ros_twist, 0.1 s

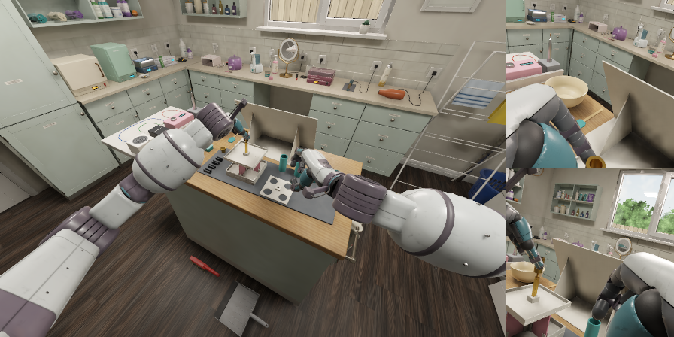R 575 -132 213, 44 36 -83, 90 -8 44, 20, tips 24 30 133, 25 87 135, 9 54 93. L 797 39 227, 35 -55 -76, -84 -54 0, 7, tips 21 -38 153, 24 -76 155, 9 -56 79. Base. Head 0 43. Camera 131 0 649, 73 0 -68, 0 -100 0

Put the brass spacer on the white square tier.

right_twist: {linear: {x: 0.000, y: 0.000, z: 0.000}, angular: {x: 0.00, y: 0.00, z: 0.00}}
right_gripper: {position: 0.021}
right_thumb: {thumb_x: 0.000, thumb_y: 0.000, thumb_z: 0.000}
right_index: {index_x: 0.000, index_y: 0.000, index_z: 0.000}
right_middle: {middle_x: 0.000, middle_y: 0.000, middle_z: 0.000}
left_twist: {linear: {x: 0.003, y: 0.001, z: -0.016}, angular: {x: 0.00, y: 0.00, z: 0.00}}
left_gripper: {position: 0.000}
left_thumb: {thumb_x: 0.000, thumb_y: 0.000, thumb_z: 0.000}
left_index: {index_x: 0.000, index_y: 0.000, index_z: 0.000}
left_middle: {middle_x: 0.000, middle_y: 0.000, middle_z: 0.000}
cmd_vel: {linear: {x: 0.000, y: 0.000}, angular: {z: 0.00}}
head: {pan: 0.00, tilt: 0.00}
